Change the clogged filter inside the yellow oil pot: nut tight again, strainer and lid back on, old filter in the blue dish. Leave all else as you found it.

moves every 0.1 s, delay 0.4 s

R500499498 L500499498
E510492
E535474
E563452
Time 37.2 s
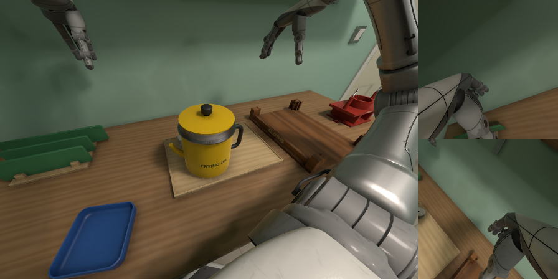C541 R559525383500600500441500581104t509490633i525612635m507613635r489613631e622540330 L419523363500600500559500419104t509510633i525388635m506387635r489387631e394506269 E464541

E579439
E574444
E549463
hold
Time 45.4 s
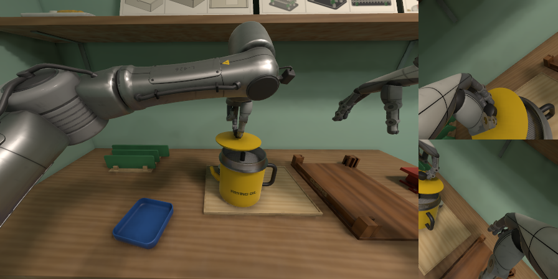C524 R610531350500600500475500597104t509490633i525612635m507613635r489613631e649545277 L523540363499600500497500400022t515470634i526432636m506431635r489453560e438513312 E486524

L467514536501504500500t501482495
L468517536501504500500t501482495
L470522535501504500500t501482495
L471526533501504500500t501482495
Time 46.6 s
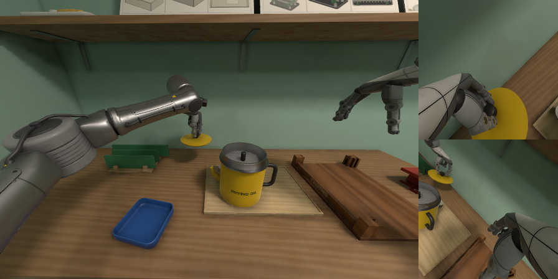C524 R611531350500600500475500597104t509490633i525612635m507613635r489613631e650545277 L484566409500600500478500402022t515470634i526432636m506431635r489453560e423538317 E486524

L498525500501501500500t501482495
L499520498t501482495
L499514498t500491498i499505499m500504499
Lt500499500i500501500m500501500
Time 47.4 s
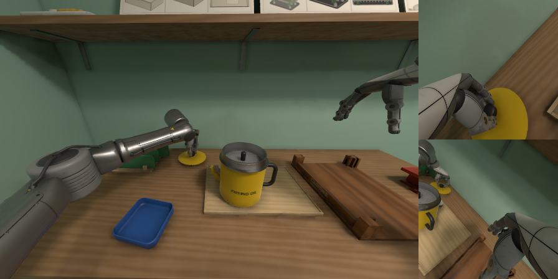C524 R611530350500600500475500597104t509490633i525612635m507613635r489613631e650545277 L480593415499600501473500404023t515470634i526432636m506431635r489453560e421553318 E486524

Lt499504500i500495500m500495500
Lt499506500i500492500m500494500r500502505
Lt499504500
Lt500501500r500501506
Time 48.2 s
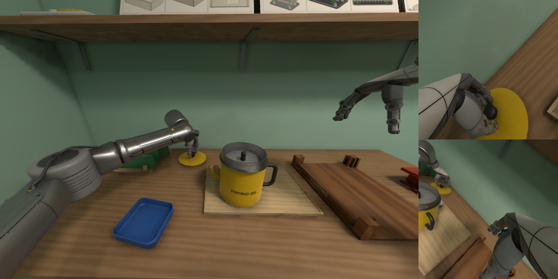C524 R611530350500600500475500597104t509490633i525612635m507613635r489613631e650545277 L480593415500600501473500404039t514477634i526423636m507423636r489455566e421553318 E486524

L513461480500505500500t499500500m500501500
L519463473500507500500t500494499i500504499m500504499r500500499
L524465469499508500500t500500501i500499500m500501500r500500501
L525468467499508500500t500497500i500501500m500502500r500499500
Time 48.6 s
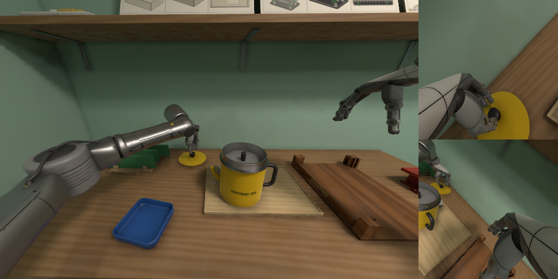C524 R611530350500600500475500597104t509490633i525612635m507613635r489613631e650545277 L481584413500600501472501404028t515471634i525428635m506426635r489457571e421546318 E486524

L527470465500509500500t500503501i500498501m500499501r500500501
L527473464500509500500
L528473463499509499500i500499500e505483498
L528474463499510499500
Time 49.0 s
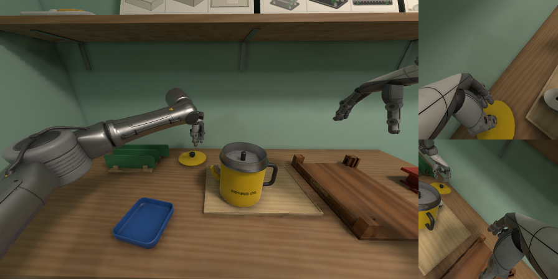C524 R611530350500600500475500597104t509490633i525612635m507613635r489613631e650545277 L491569401499600501461501408026t515470634i526428635m506428635r489456571e419538316 E486524

L529475462499510500500
L529478462499510500500
L530479462499510500500
L530480461499509500500
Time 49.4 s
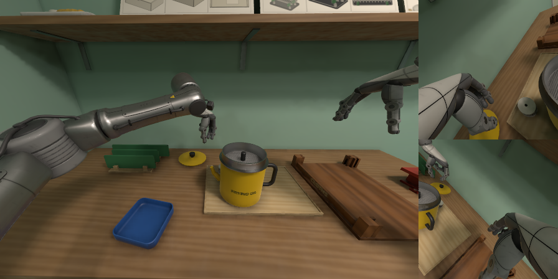C524 R611530350500600500475500597104t509490633i525612635m507613635r489613631e650545277 L502559388500600501451501413028t515471634i526428635m507427636r489457572e419534315 E486524

L530482460499509500500e514486498
L531486460499508500500e515486498
L529491462500507499500
L522502471500505499500
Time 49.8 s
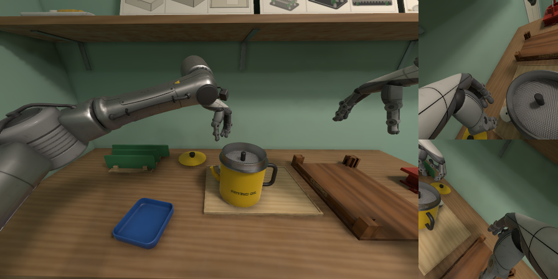C524 R611531350500600500475500597104t509490633i525612635m507613635r489613631e650545277 L517549370499600501437500422028t515471634i526428635m506427636r489457572e424526314 E486524

L513509481499504500500
L505507491499502500500
L501502496
hold
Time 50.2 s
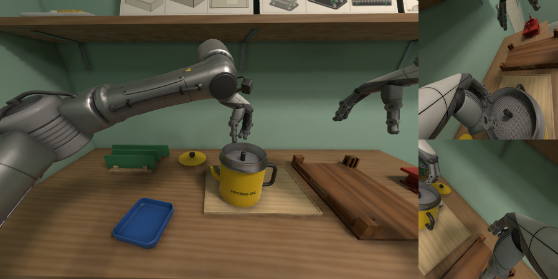C524 R611531350500600500475500597104t509490633i525612635m507613635r489613631e649545277 L529546356500600501430501429028t515471634i526428635m507427636r489457572e428522314 E486524

hold
L499507500
L498515500
L498519500
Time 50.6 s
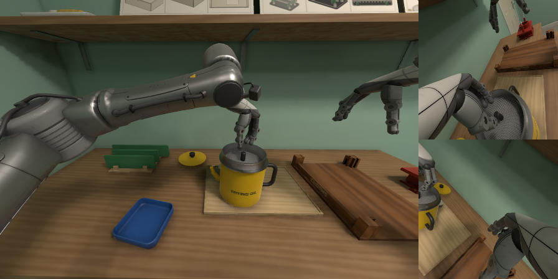C524 R611531350500600500475500597104t509490633i525612635m507613635r489613631e650545277 L530548353500600500428500430028t515471634i526428635m506427636r489457572e429523315 E486524

L498518500t501497500i500502500m500502500
L499518499t501494500i500505500m500506500
L499516498t501494500
L499510498t501495500i500505500m500506500
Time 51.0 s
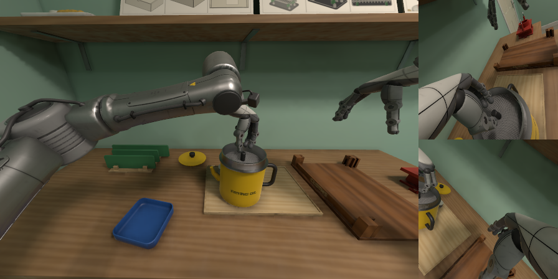C524 R611531350500600500475500597104t509490633i525612635m507613635r489613631e650545277 L530553354500600500429500430028t515471634i526428635m506427636r489457572e428527316 E486524

Lt501495500i500505500m500505500
Lt500498500i500503500m500501500
Lt501491497i499503498m500504497r500500498
Lt501487495i499505497m500507496r500500497
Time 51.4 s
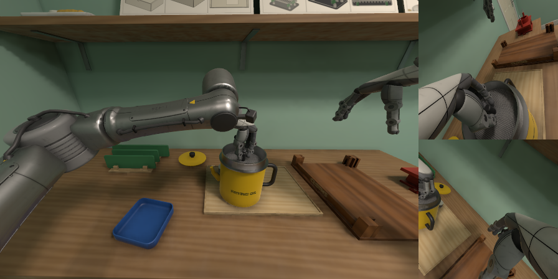C524 R611530350500600500475500597104t509490633i525612635m507613635r489613631e650545277 L530560354500600500428500430016t516465634i526433635m506434636r489457572e427531317 E486524

Lt501489496i499504498m500506497r500500497
Lt501485494i499508498m500508497r500500497
Lt502478491i498511496m499511495r500500497
L500497499t502477490i498512496m499512495r500500497
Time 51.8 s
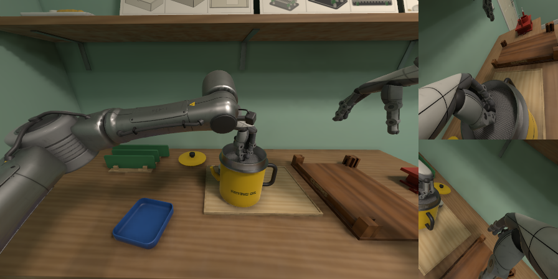C524 R611531350500600500475500597104t509490633i525612635m507613635r489613631e650545277 L530560354500600500428500430008t517460633i525436634m507436635r489457570e427531317 E486524

L500490499t502477490m499513494r500500497
L497482499500501500500t502477491i497512496m500511495r500499497
L485476502500503500500t501479491i497513495r500499497
L472474505500505500500t501479491r500499497
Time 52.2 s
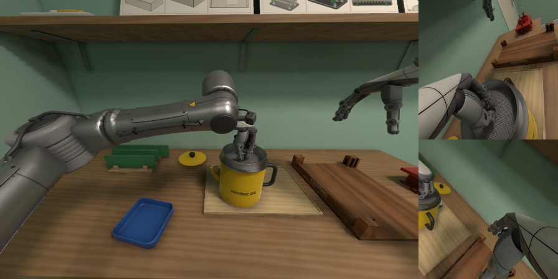C524 R611530350500600500475500597104t509490633i525612635m507613635r489613631e650545277 L530560354500600500428500430006t517459633i526436634m506438634r489457566e427531317 E486524

L459480509500506500500t501479491r500499498
L451489511500507500500t501482492m500509495
L449498512500508500500t500483493i498512496m500509496r500498499
L450504512500508500500t500484494i498511496m500508496e466513491
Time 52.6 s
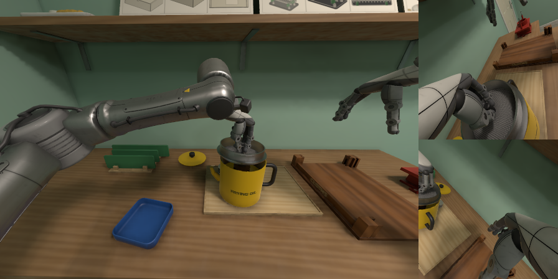C524 R610531350500600500475500597104t509490633i525612635m507613635r489613631e649545277 L524551355500600500426500433005t517458633i526436635m506438634r489455562e423527315 E486524

L451510512500509500500t500485494e468515491
L451513511500509500500t500485494m500507497
L453519511500509500500t500486495
L455524511500510501500t500485494
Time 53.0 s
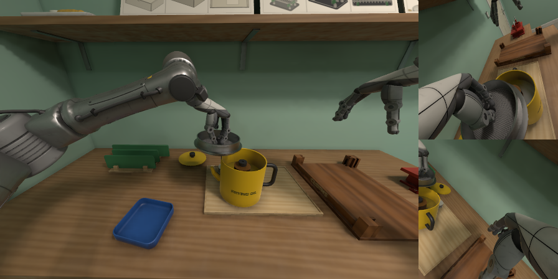C524 R611530350500600500475500597104t509490633i525612635m507613635r489613631e650545277 L503550361500600501419500442006t517458633i526436635m506438634r489453560e408532311 E486524

L459529510499510501500t500484494
L463534508499509501500t500484494
L468538507500508500500t500483494m500508497
L473541506500508500500t500483494
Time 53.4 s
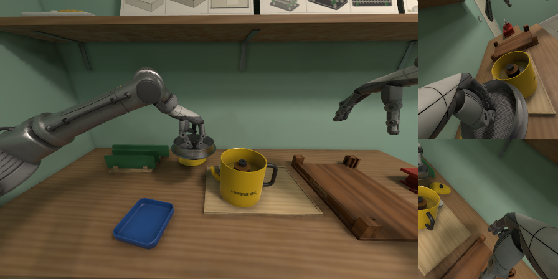C524 R611531350500600500475500597104t509490633i525612635m507613635r489613631e650545277 L483559366500600501411501455006t517459633i526436635m506438634r489453560e395541307 E486524

L480544504500508500500t499484493
L486545502500507501500t499485494m500507496e494524496
L492539501500505501500t499486495m500506497
L496529500500503500500t499486495
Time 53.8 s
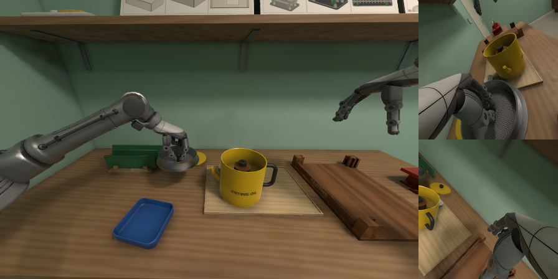C524 R611531350500600500475500597104t509490633i525612635m507613635r489613631e650545277 L469576370500600500406500467006t517459633i526436635m506438635r489453560e388554303 E486524

L498521499500502500500t499485494m500507497
L499517498t499488496i498507498m500505498
L500509499t500496499i499503499m500502499
Lt500501500i500499500m500499500
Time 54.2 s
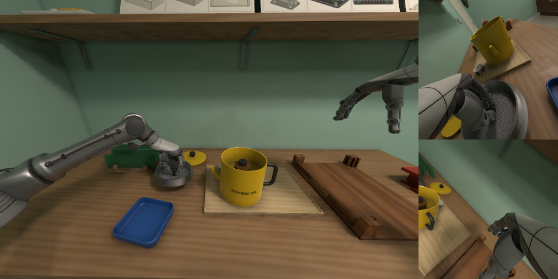C524 R611530350500600500475500597104t509490633i525612635m507613635r489613631e650545277 L465592371500600500403500475006t517459633i526436635m506438635r489453560e386562302 E486524

L499499498
L499499498i500499500m500499500
Lt500501500m500499500
Lt500503500i500497500m500497500
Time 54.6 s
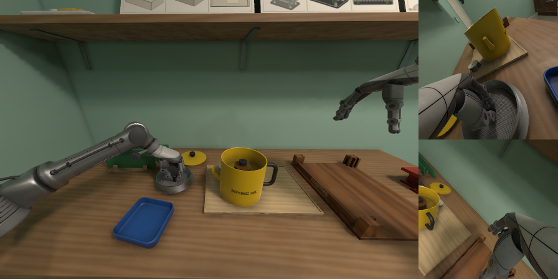C524 R611530350500600500475500597104t509490633i525612635m507613635r489613631e650545277 L465597371500600500403500475008t517461634i526435635m506438635r489453560e386565302 E486524

Lt499507500i500494500m500493500r500501503
Lm501493500r500501505
Li499498500m501496500r500501506
L499494499t500502500r500501506
L499483499t500501501r500502505
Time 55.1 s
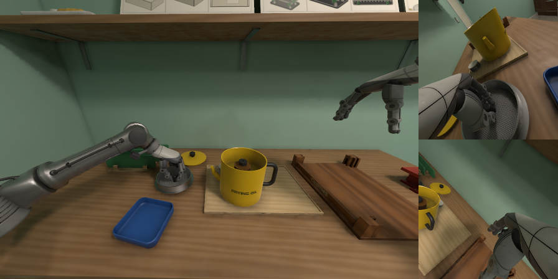C524 R611530350500600500475500597104t509490633i525612635m507613635r489613631e650545277 L465597371500600500403500475014t516463633i526432635m506434635r489453560e386565302 E486524

L501471498500501500500t499505501i500497500m500497500r500502504
L505462497500504500500t499508500i500493500m500493500
L511457496500509500500i500494500
L520457494500513500500
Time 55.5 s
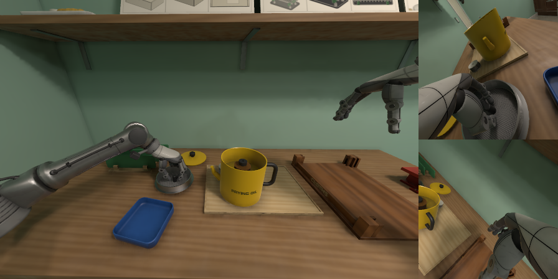C524 R611530350500600500475500597104t509490633i525612635m507613635r489613631e650545277 L465595371500600500403500475023t516468633i525429635m507429635r489455568e386563302 E486524

L528460491500516500500t500501500
L533465490500517500500e533476518
L535469489500518500500
L536473489500518500500
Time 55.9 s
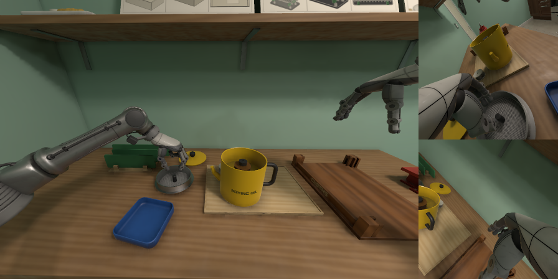C524 R611530350500600500475500597104t509490633i525612635m507613635r489613631e650545277 L468579370500600500401500484037t514476634i525423635m507423635r489457571e392554306 E486524

L536477489500518500500
L537479489500517500500
L537481489500517500500
L538482489500518500500
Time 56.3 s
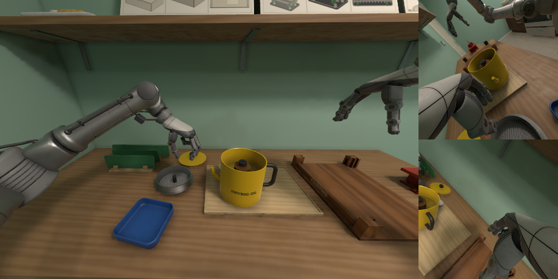C524 R611531350500600500475500597104t509490633i525612635m507613635r489613631e650545277 L483566366500600501401500511038t514476634i525422635m507422635r489457571e406546313 E486524

L540484488500518500500
L542486487500517500500
L545488486500517500500e553479499
L547493486500517500500e555471494
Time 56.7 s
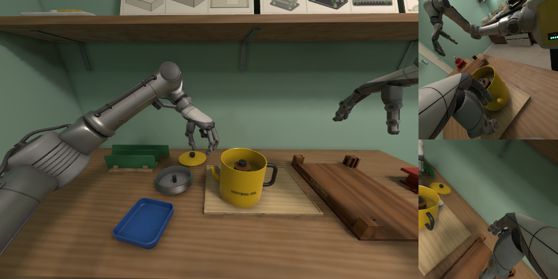C524 R611531350500600500475500597104t509490633i525612635m507613635r489613631e650545277 L499557362500600500407500537038t514476634i525422635m507422635r489457571e424540318 E486524

L543499487501515500500e552474492
L532509490501511500500e540491495
L519513494501507500500
L507508497
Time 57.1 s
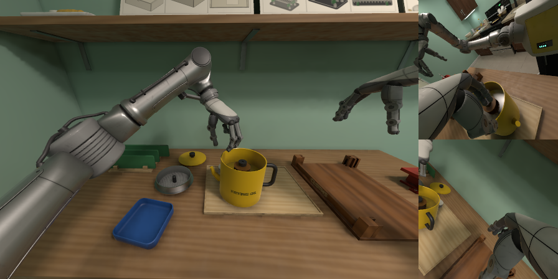C524 R611531350500600500475500597104t509490633i525612635m507613635r489613631e650545277 L519552357500600500420500560038t514476634i525422635m507422635r489457571e446530318 E486524

L500502498500501499500
hold
hold
L500505498
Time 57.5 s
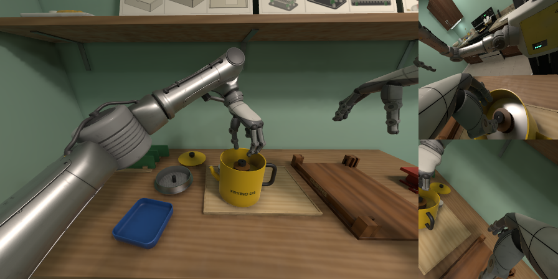C524 R610531350500600500475500597104t509490633i525612635m507613635r489613631e649545277 L531555354499600501430499571038t514476634i525422635m507422635r489457571e457529317 E486524

L499512499
L498516499
L498516499t500499500i500501500m500501500
L499515499t501496500i500504500m500504500
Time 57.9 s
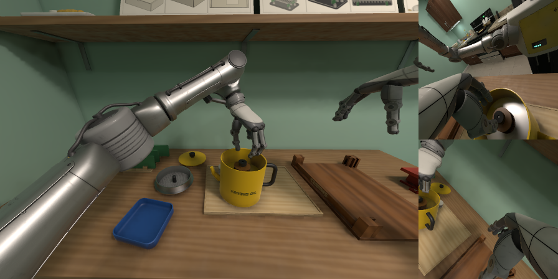C524 R610531350500600500475500597104t509490633i525612635m507613635r489613631e649545277 L531556354500600500430500572038t514476634i525422635m507422635r489457571e457530317 E486524

L500514498
L500508498t501496500i500504500m500504500
Li500504500m500504500
Lt500502500i500504500m500504500
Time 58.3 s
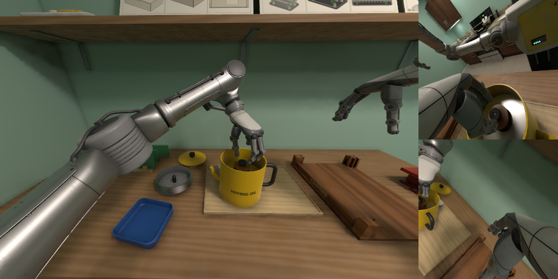C524 R610531350500600500475500597104t509490633i525612635m507613635r489613631e650545277 L531563354500600500430500572037t514476634i525423635m507423635r489457571e454535318 E486524

Li500504500m500504500
Li500504500m500504500
Li500504500m500504500
L499499498500499500500i500504500m500504500
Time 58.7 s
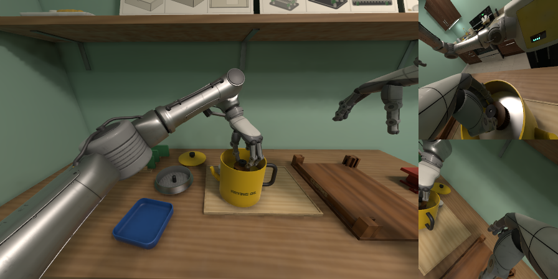C524 R610531350500600500475500597104t509490633i525612635m507613635r489613631e650545277 L531566354500600500430500572028t515472634i525429635m507428635r489457571e454536319 E486524

Li500499500m500504500
Li500499500m500504500
Lt500496500i500503500m500501500
Lt501487497i499508498m500505497r500499498
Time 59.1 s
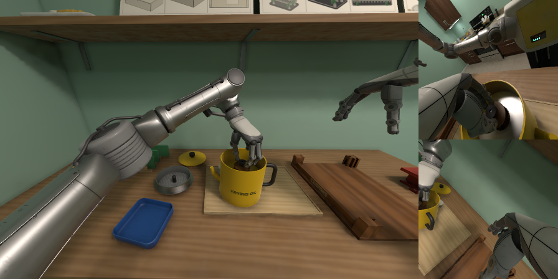C524 R610531350500600500475500597104t509490633i525612635m507613635r489613631e649545277 L531566354500600500430500572025t514475634i525433635m507433635r489457571e454536319 E486524

Lt502478494i498512496m499509495r500500497
Lt501485496i499507497m499507497r500500498
Lt500498500i500501500m500501500r500501501
L498499499t500503501i500498501m501499501r500500502
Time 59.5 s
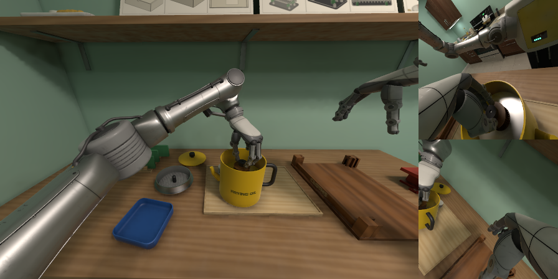C524 R610531350500600500475500597104t509490633i525612635m507613635r489613631e649545277 L531566354500600500430500571022t515472634i526434636m507435635r489456571e453536319 E486524

Lm501499500r500500502
L497500500t501494499i499503499m500503499
Lt501485497i499508497m499507497r500499498
L498500499t502477494i498512496m499511495r500500497
Lt503473491i498516494m499515493r500500497
Lt502474491r500500497
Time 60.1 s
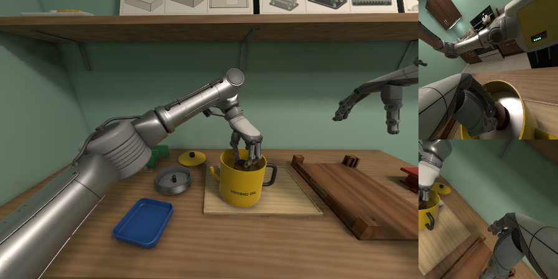C524 R610531350500600500475500597104t509490633i525612635m507613635r489613631e649545277 L531566355500600500430500571024t515473634i526433636m507434636r489457571e453536319 E486524

Lt502474491r500500497
Lt502474491r500500497
Lt502474491r500499497
Lt502474491r500499497
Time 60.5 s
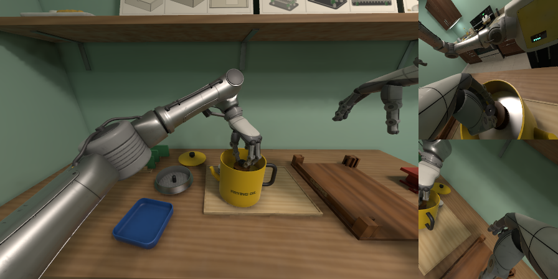C524 R610531350500600500475500597104t509490633i525612635m507613635r489613631e649545277 L531566355500600500430500571019t515469634i527434635m507435635r489456568e453536319 E486524

Lt502474491r500499497
Lt502474491
Lt502474491r500499498
Lt502474491r499498499
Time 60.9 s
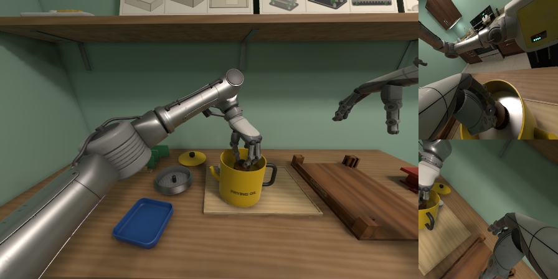C524 R610531350500600500475500597104t509490633i525612635m507613635r489613631e649545277 L531566355500600500430500571019t515469634i527434635m506435635r489456563e453536319 E486524

L499500498500498500500t502474491i496515495
L499500498500492500500t502474491e492498500
L499501499500485500500t502474491
L499501499500479500500t502474490
L498501499501473500500t502474490
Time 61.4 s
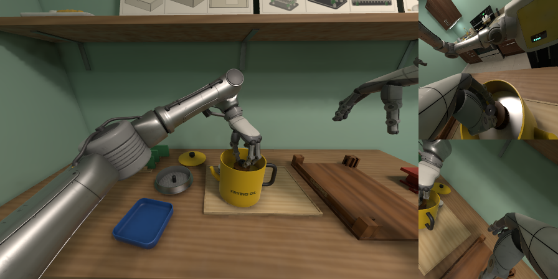C524 R610531350500600500475500597104t509490633i525612635m507613635r489613631e649545277 L531566355500600500430500571019t515469634i527434635m506435635r489454560e453536319 E486524

L499501500501466499500t502473490m500513494e463494498
L499501500500460499500t502474491
L498501500500453499500t502473491
L498501500501449499500t502473491
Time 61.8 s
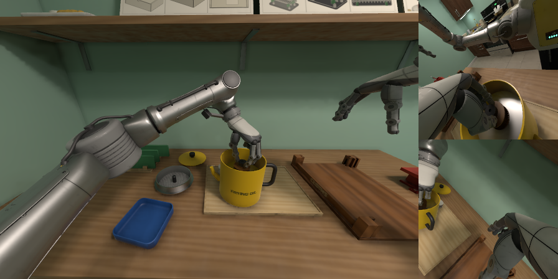C524 R610530350500600500475500597104t509490633i525612635m507613635r489613631e649545277 L531566355499600500414499551019t515469634i526434636m506435635r488453560e442535319 E486524

L498500499501447499500t502473491e482456482
L498500499500448499500t502473491
L498501499501447499500t502473491
L498500498501446499500t502473491
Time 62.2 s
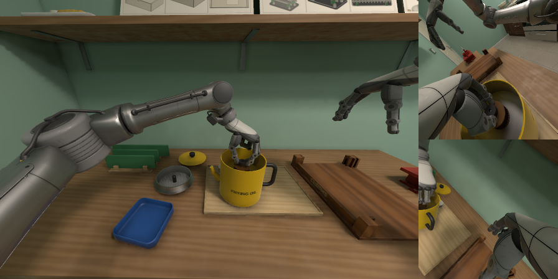C524 R611530350500600500475500597104t509490633i525612635m507613635r489613631e650545277 L531566355499600500400499490019t515469634i526434636m508435635r488453560e427525315 E486524

L498500498501446499500t502473491e535470488
L498500499501446500500t502473491
L499500498501446501500t502473491
L499500498501448501500t501480494i498510496m499509496e556485489
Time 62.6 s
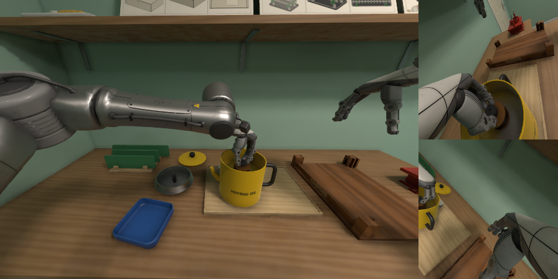C524 R611531350500600500475500597104t509490633i525612635m507613635r489613631e650545277 L531566356499600500437499423019t515470634i526435636m508435635r488453560e430508308 E486524

L499500498501458501500t500494499i499503499m500503499
L499500498501470501500t500500499i500499500m500499500
L499500498500484501500t500500499
Lt500500499i500499500m500499500
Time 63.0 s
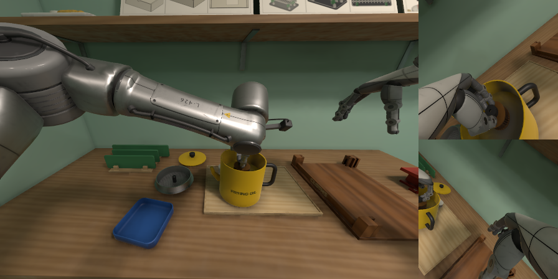C524 R611530350500600500475500597104t509490633i525612635m507613635r489613631e649545277 L530566356501600500511500401019t515470634i526435636m508435635r488453560e450499304 E486524

Li500499500m500499500
L499499498501500500500t500502500i500496500m500497500
Lt499505501i500491500m500492500r500502503
Lr500501505
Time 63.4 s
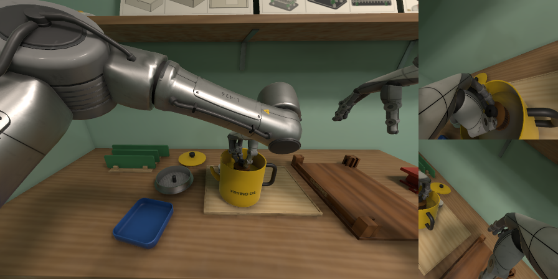C524 R610531350500600500475500597104t509490633i525612635m507613635r489613631e649545277 L530566355500600500547500411023t515472633i526433636m507434635r488453560e458498302 E486524

L499499499500502500500t500501501i500496500r500501506
L500499499500512500500t500498500m499498500r501501506
L500499499500525500500r501501505e477502505
L499499499500539500500t500498500r500501504
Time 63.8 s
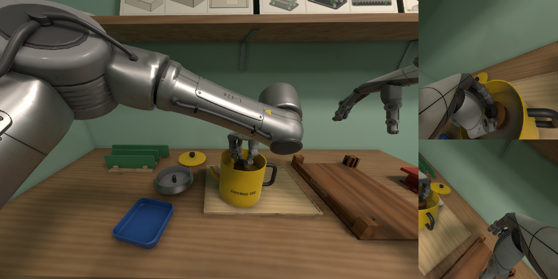C524 R610530350500600500475500597104t509490633i525612635m507613635r489613631e649545277 L530566355500600501547501412033t514476634i526426636m508428635r489454562e458498302 E486524

L499499499500549500500i500501500r500501502
L499500499499553499500e450522512
L500500499499554499500
L500499498500555499500
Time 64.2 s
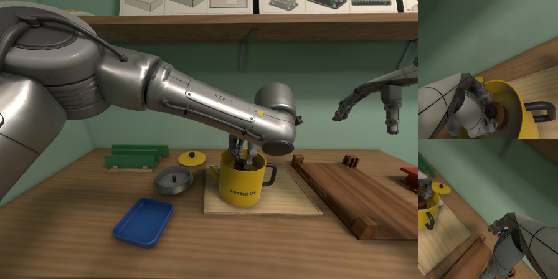C524 R610531350500600500475500597104t509490633i525612635m507613635r489613631e649545277 L530566355499600501522501402035t514475634i526424636m507425635r489456570e448499304 E486524

L500498498500555499500
L499498499499553499500
L499499499499552499500
L500500499499553499500
